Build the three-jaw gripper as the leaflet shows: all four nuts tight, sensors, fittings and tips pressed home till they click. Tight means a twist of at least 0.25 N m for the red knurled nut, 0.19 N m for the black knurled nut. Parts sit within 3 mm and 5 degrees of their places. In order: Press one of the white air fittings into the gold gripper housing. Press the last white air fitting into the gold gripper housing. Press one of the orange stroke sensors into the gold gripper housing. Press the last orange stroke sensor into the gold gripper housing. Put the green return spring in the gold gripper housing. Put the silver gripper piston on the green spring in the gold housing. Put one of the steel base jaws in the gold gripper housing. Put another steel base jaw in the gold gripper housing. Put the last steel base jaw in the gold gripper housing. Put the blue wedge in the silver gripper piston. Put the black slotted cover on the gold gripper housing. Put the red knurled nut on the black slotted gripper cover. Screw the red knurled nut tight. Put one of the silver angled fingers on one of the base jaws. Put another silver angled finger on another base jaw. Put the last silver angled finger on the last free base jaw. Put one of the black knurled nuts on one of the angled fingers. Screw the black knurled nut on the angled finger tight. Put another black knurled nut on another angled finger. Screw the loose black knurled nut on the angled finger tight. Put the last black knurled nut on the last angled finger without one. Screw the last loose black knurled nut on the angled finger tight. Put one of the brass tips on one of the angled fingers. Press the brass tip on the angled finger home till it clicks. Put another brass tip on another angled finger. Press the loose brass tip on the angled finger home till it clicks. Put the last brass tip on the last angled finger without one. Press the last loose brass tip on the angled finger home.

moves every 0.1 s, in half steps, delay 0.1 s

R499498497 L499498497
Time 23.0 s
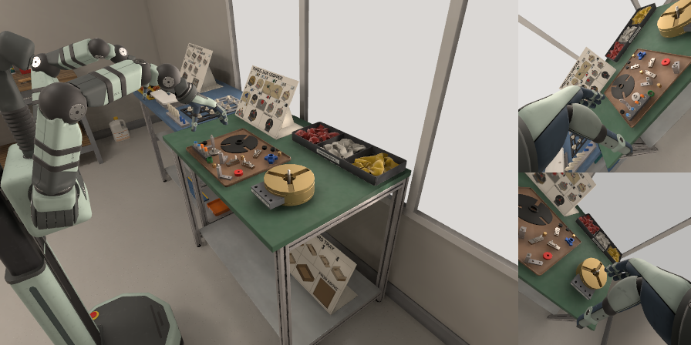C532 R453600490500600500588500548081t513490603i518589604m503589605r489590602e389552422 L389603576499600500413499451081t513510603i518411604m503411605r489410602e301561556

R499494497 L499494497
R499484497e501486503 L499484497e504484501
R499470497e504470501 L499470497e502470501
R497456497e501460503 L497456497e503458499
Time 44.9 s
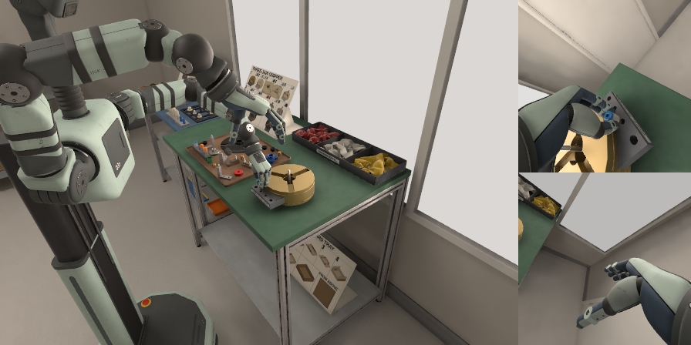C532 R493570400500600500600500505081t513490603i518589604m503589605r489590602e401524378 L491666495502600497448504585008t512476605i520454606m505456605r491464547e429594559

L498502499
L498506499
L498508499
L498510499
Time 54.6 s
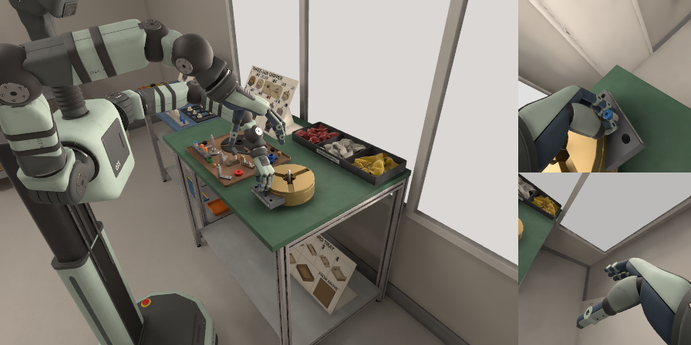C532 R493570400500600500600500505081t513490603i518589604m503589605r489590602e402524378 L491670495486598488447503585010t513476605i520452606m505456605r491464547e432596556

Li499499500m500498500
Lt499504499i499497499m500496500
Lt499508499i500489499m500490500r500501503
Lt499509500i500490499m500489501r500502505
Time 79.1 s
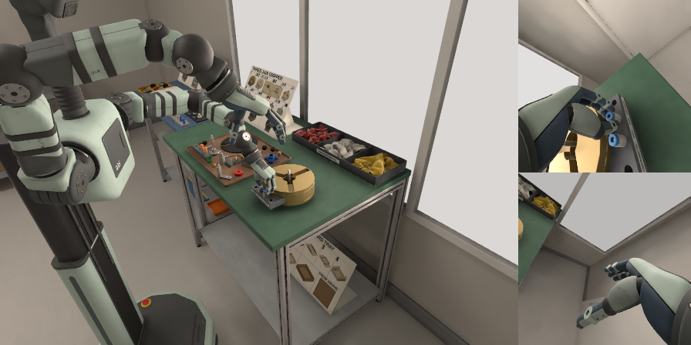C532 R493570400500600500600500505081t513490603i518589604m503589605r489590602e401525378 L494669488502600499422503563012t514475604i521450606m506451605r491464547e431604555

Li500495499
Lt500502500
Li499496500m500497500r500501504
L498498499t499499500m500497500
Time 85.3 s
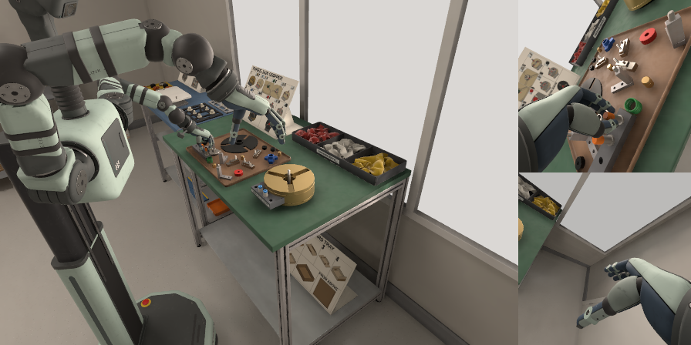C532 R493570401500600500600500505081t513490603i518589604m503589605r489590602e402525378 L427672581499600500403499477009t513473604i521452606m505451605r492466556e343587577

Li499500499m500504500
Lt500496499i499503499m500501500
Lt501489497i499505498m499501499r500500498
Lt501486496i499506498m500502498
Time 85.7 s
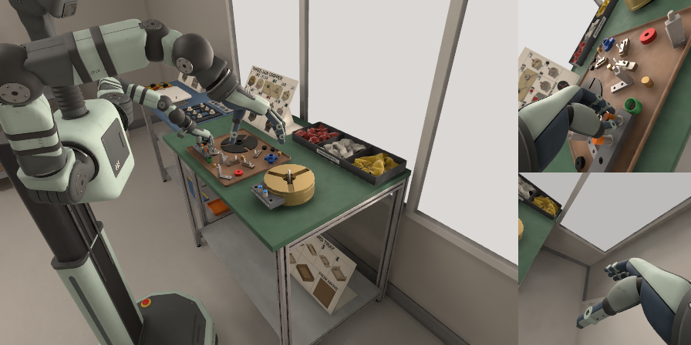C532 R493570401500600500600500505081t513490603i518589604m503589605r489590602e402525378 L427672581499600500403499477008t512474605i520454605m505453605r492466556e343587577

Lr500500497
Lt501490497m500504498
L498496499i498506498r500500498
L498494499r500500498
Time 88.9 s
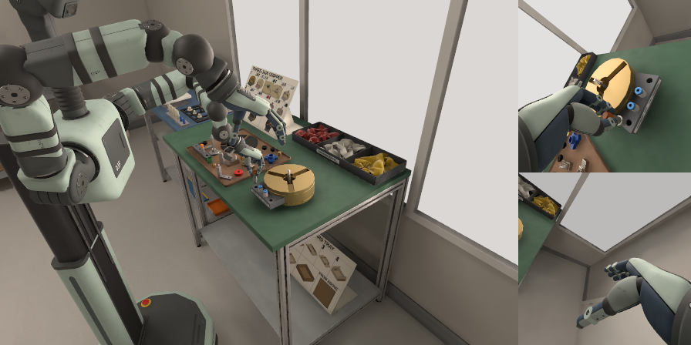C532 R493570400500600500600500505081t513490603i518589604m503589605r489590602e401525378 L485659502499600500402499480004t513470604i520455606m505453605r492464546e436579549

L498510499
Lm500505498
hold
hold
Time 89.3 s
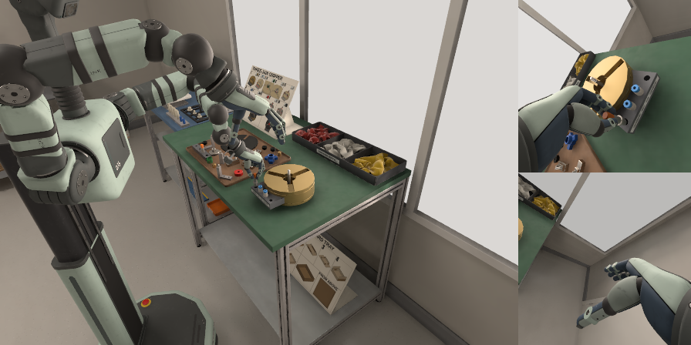C532 R493570400500600500600500505081t513490603i518589604m503589605r489590602e401525378 L486661502499600500402499480005t513471604i521455605m505453604r492464546e436581549

hold
hold
L495498503
L495498503
L497498503
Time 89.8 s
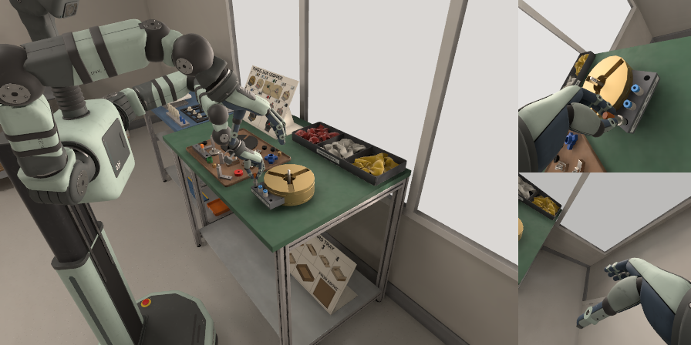C532 R493570400500600500600500505081t513490603i518589604m503589605r489590602e402525378 L485661503499600500402499480005t513471604i521455605m505453605r492464546e436581549

hold
hold
hold
L498500499
L499504497
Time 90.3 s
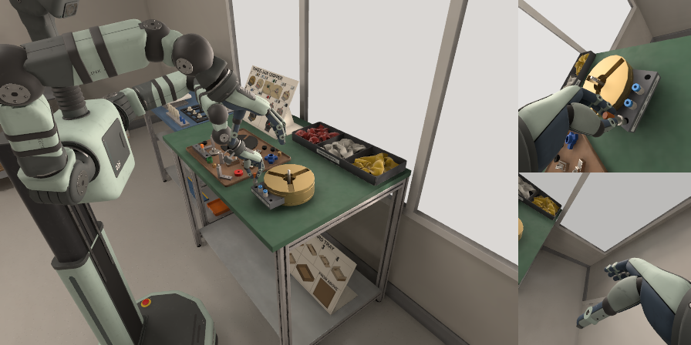C532 R493570400500600500600500505081t513490603i518589604m503589605r489590602e402525378 L485661503499600500402499480005t513471604i521455605m505453605r492464546e436581550

L501506498
L500508500
L498510499
L496510499
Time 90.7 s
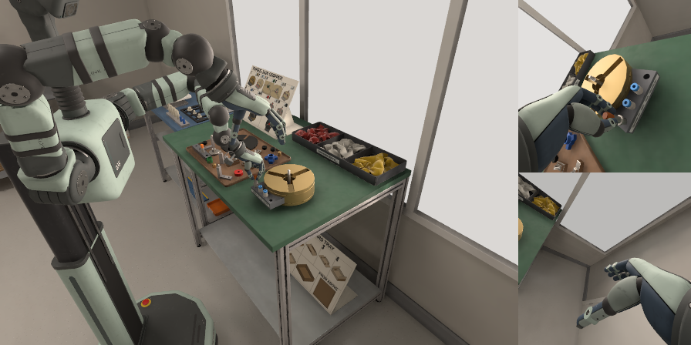C532 R493570400500600500600500505081t513490603i518589604m503589605r489590602e402525378 L486663503499600500402499480005t513471604i521455605m505453605r492464546e436582549

L496510499
L498510499
L497510501t500491498i499504499
L497510501
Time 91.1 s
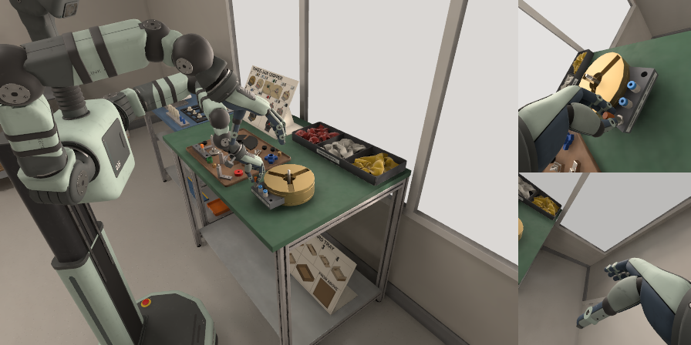C532 R493570400500600500600500505081t513490603i518589604m503589605r489590602e402525378 L486665503499600500402499480005t513471604i521455606m505453605r492464546e436584549

L497510501
L497512501t500489496m500505497
L497514501t500487495i498504498m500506497
L499500502500500500500t501485495
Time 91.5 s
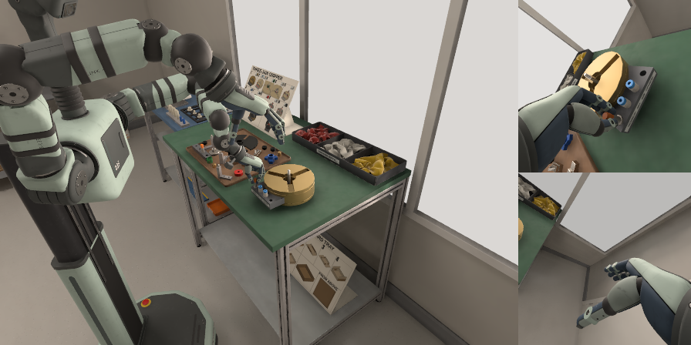C532 R493570400500600500600500505081t513490603i518589604m503589605r489590602e402525378 L486666502500600500402500480004t512471604i521456605m505453604r492464546e437584549

Lt501486495i498504498
Li498506498
Li499505498
hold
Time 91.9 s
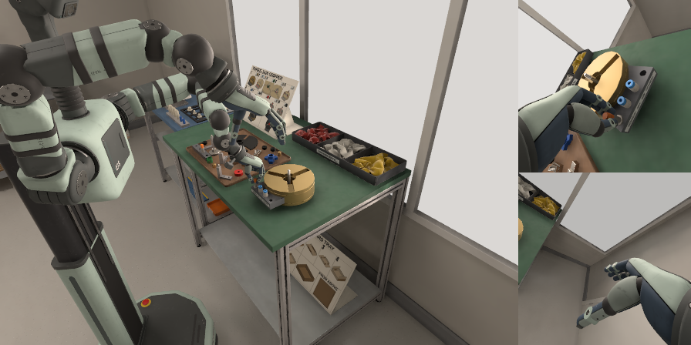C532 R493570400500600500600500505081t513490603i518589604m503589605r489590602e402525378 L485666503499600500402499480005t513471604i520455605m505453604r492464546e437584549

hold
L497496501
L497494501
Lt500489496i498504498m499506497
Lt500487496i498505498m499507497
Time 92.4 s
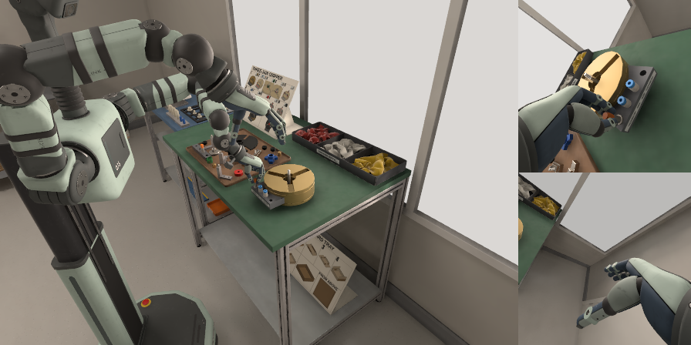C532 R493570400500600500600500505081t513490603i518589604m503589605r489590602e402525378 L485666503499600500402499480005t513471604i521455605m506453605r492464546e436584549

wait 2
Lt500490497i499504499m500505498
Lt500497499i500502499m500502499
Lt500501500i500499500m500499500
hold
Li500499500m500499500
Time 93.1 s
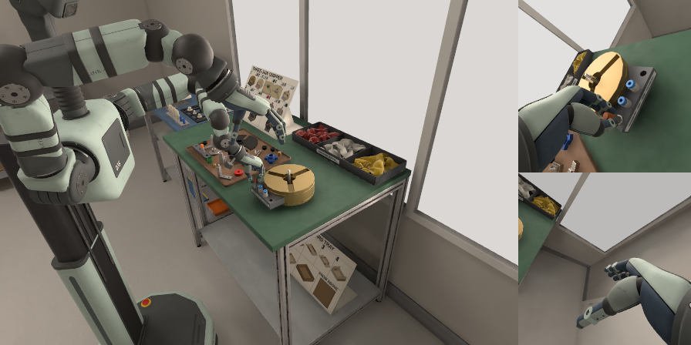C532 R493570400500600500600500505081t513490603i518589604m503589605r489590602e402525378 L485666503499600500402499480006t513472605i521454605m505453605r492464546e436584549

Lt500500499i500499500m500498500
Lt500502500i500497500m500497500
Lt500507499i500490499m500493500r500501502
Lt500509500i499488500m500491501r500502505
Lt500506500i499491500m500493500r500502506
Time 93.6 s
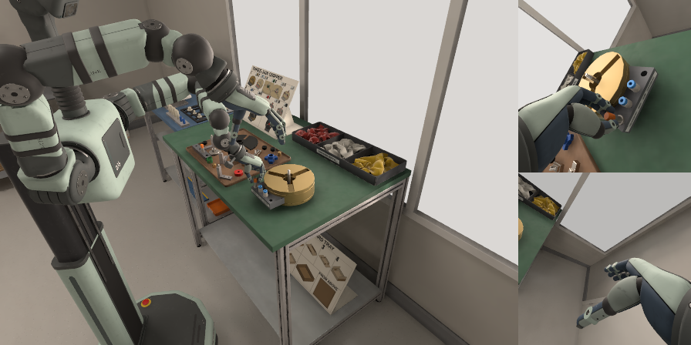C532 R493570400500600500600500505081t513490603i518589604m503589605r489590602e402525378 L486665503500600500402500480013t512475604i521450605m505449605r492464547e436583549

Lt500502500m500496500r500502506
Lr500501504
Lt500499500r500500503
L498496499
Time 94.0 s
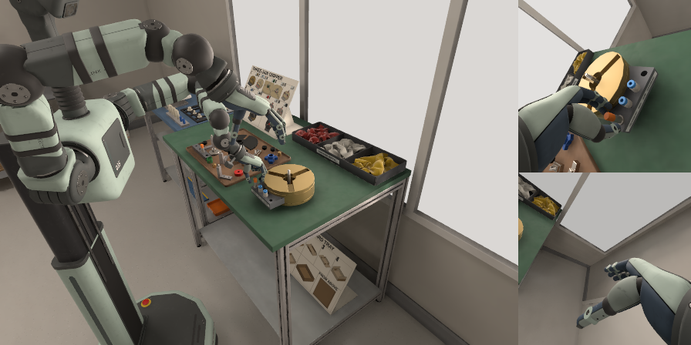C532 R493570400500600500600500505081t513490603i518589604m503589605r489590602e402525378 L485665503499600500402499480027t512481604i520441605m505442605r492466554e436583549

L498492499
L498484499
L498480499
L497472501
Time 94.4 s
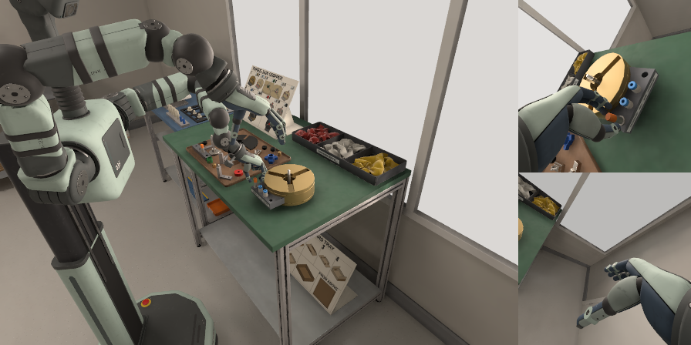C532 R493570400500600500600500505081t513490603i518589604m503589605r489590602e402525378 L486664503500600500402500480026t512480604i520441605m505442605r492466555e436582549

L495464503
L491460509500496500500
L482462523502492501500
L466472544502484501500e478452516
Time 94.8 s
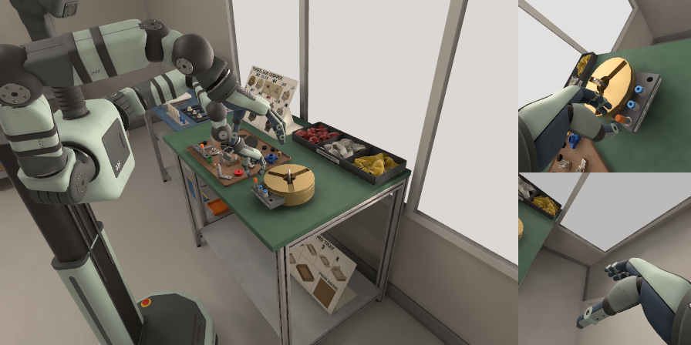C532 R493570400500600500600500505081t513490603i518589604m503589605r489590602e402525378 L484656504500600500402500478026t512480604i520441605m505442605r492466555e434576551

L452484562500478500500e470448520
L442488578500472500500e461450529
L437494588500468500500e457452528
L434496592502468501500e455454527
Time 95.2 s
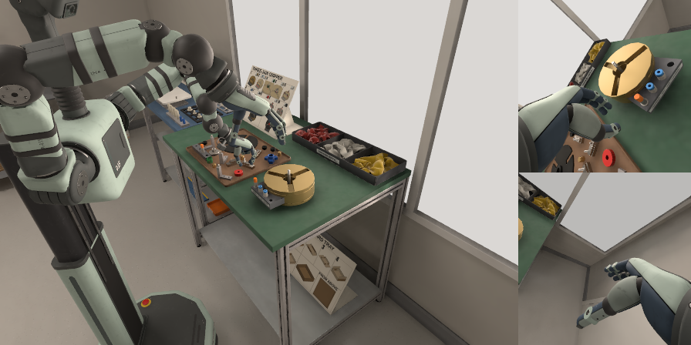C532 R493570400500600500600500505081t513490603i518589604m503589605r489590602e401525378 L476652516500600500407500464026t512480604i520441605m505442605r492466555e428568555

L434496592502468501500e453464528
L434496592502468501500e446472535
L433500594502466501500e444478534
L434502592502466501500e440490541
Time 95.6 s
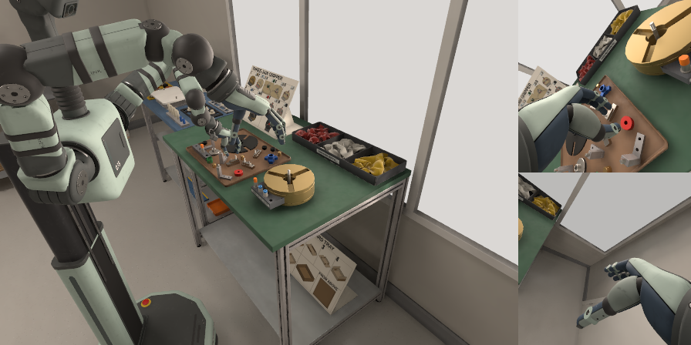C532 R493570400500600500600500505081t513490603i518589604m503589605r489590602e402525378 L461652536500600500418500443026t512480604i520441605m505442605r492466555e417560562

L434502590502468501500e436496540
L431504593502468501500e429496537
L431504593502466501500e422504539
L432506591500468500500e417510533
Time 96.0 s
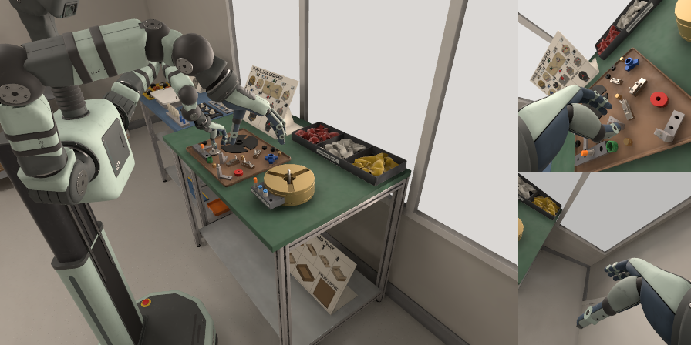C532 R493570400500600500600500505081t513490603i518589604m503589605r489590602e402525378 L446653556500600500435500424026t512480604i520441605m505442605r492466555e401558571

L434510590502468501500e426494520
L435512586502468501500e449468496
L439510583502470501500e475444475
L444512574502474501500e495448471
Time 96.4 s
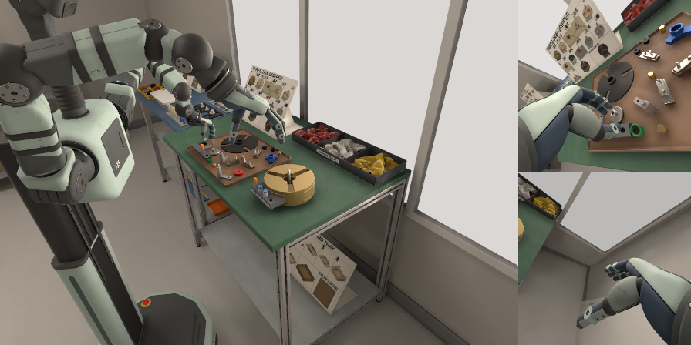C532 R493570401500600500600500505081t513490603i518589604m503589605r489590602e402525378 L432655575500600500455500411026t512480604i520441605m505442605r492466555e385557575

L453516560502478501500e510468478
L468526538500486500500e522494491
L482536521499492502500e534512501
L491532508e532516504
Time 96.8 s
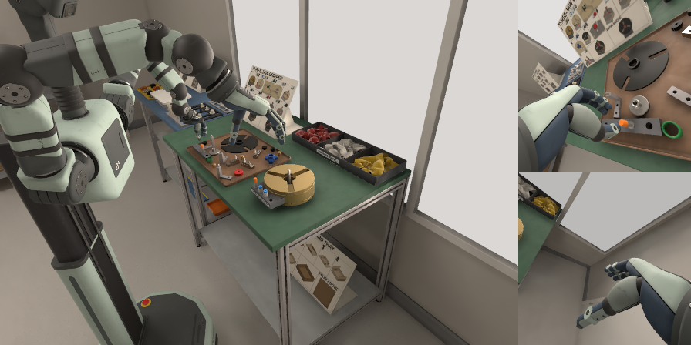C532 R493570400500600500600500505081t513490603i518589604m503589605r489590602e402525378 L422660589499600500471500404026t512480604i520441605m505442605r492466555e388551571

L496520501e523512501
Le513506500
L497500497
hold
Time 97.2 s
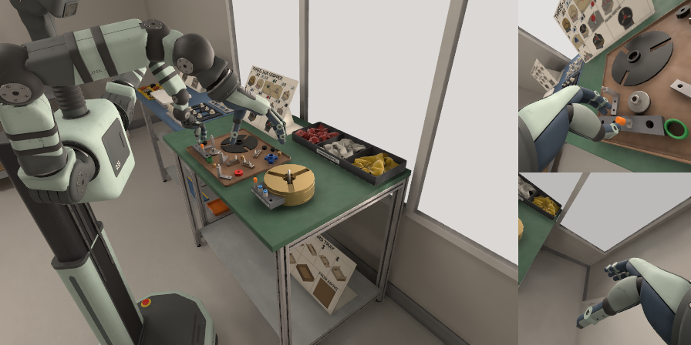C532 R493570401500600500600500505081t513490603i518589604m503589605r489590602e402525378 L422664590499600500471500404026t512480604i520441605m505442605r492466555e391552571

hold
hold
hold
L499498497
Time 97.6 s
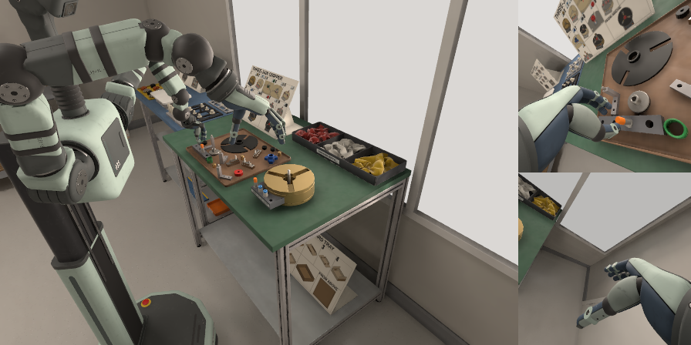C532 R493570401500600500600500505081t513490603i518589604m503589605r489590602e402524378 L422664590499600500471500404026t512480604i520441605m505442605r492466555e391552571

L499498496
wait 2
L498498499
hold
L498502499
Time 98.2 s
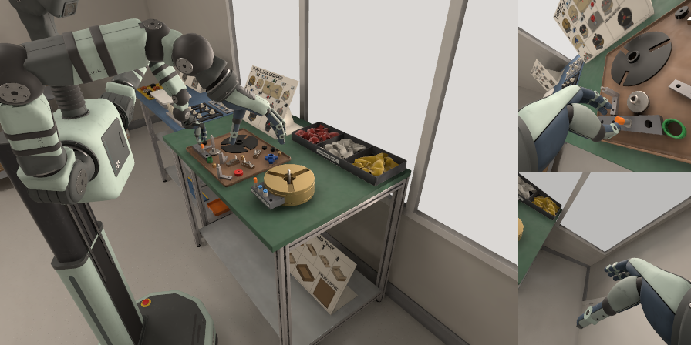C532 R493570401500600500600500505081t513490603i518589604m503589605r489590602e402524378 L422664589499600500471500404026t512480604i520441605m505442605r492466555e391552571

L498510499e511506499
L496518499499500497500e522510497
L497526497e525516502
L498526499
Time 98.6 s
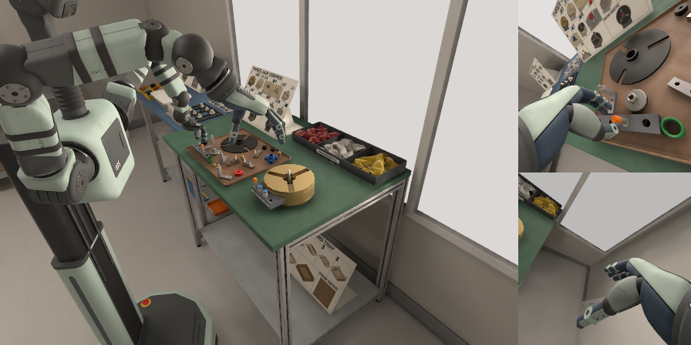C532 R493570401500600500600500505081t513490603i518589604m503589605r489590602e402525378 L422667589499600500471500404026t512480604i520441605m505442605r492466555e393553571

L498522499
L498512499
L496504499
L497500497
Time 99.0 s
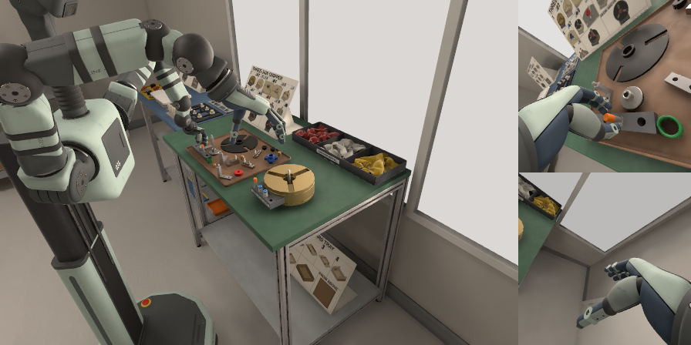C532 R493570401500600500600500505081t513490603i518589604m503589605r489590602e402525378 L422672589500600500471500404026t512480604i520441605m505442605r492466555e396557573

hold
hold
Lt500497500i500503500m500503500
L498498499t500496500i500505500m500504500
Lt500496500m500504500
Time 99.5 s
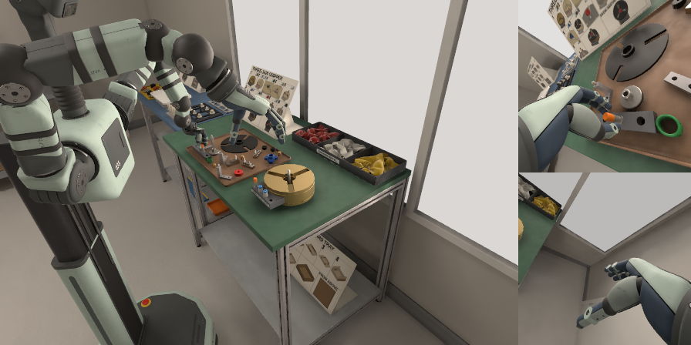C532 R493570401500600500600500505081t513490603i518589604m503589605r489590602e402525378 L422672589500600500471500404024t513479604i520442605m505443605r492466555e396558573

Lt500496500i500505500m500504500
Lt500497500i500505500m500504500
Lt500497500i500505500m500504500
Lt500497500i500505500m500505500
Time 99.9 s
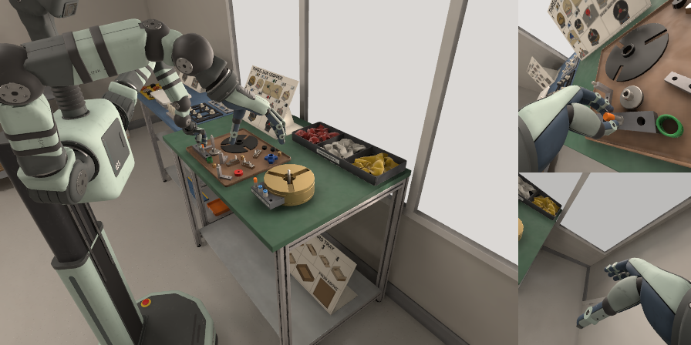C532 R493570401500600500600500505081t513490603i518589604m503589605r489590602e402525378 L422672589500600500471500404014t513475604i520448605m505448605r492466555e396558573

Lt500496500i500505500m500505500
Lt500496500i500506500m500505500
Lt500501500i500506500m500505500
Lt500497499i500502499m500501499
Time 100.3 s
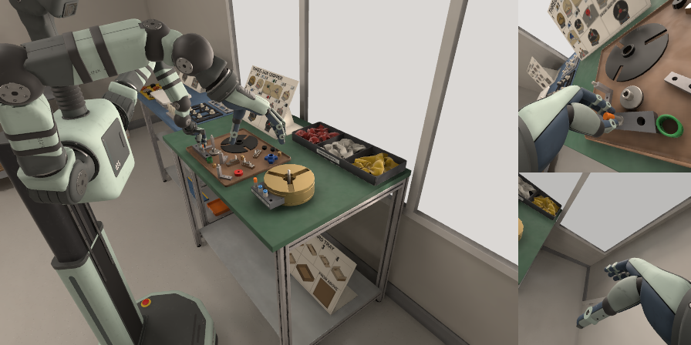C532 R493570401500600500600500505081t513490603i518589604m503589605r489590602e402525378 L422672589500600500471500404007t513473605i520454606m505452606r492466555e396558573

Lt501491497i499503498m500503498r500500499
Lt501484495i499504497m500504497r500500497
Lt501484495m500506497
Li498506498
